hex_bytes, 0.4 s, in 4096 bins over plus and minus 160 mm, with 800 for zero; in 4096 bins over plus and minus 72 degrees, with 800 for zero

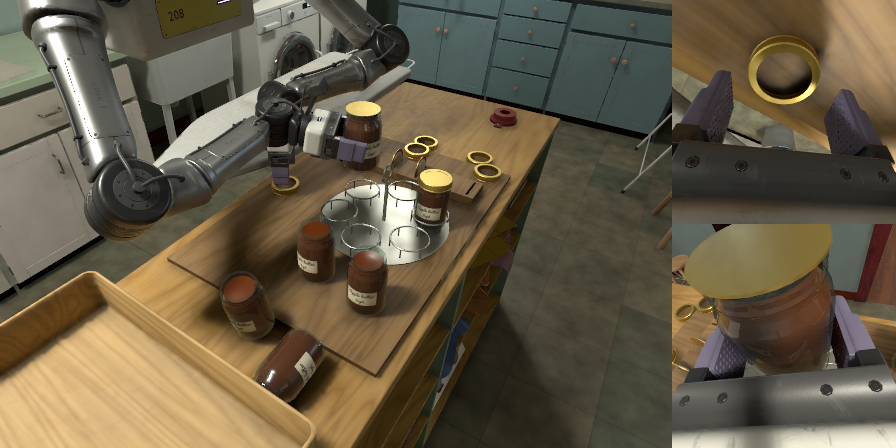R 50 428 789, 97 16 -16, -16 0 -99, 71. L -124 591 955, 0 100 0, -6 0 -100, 82. Base. Camera 658, 0 62 78, 100 0 0

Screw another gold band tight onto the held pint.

8008008008008008005FA80480398F8008008001FD800800800
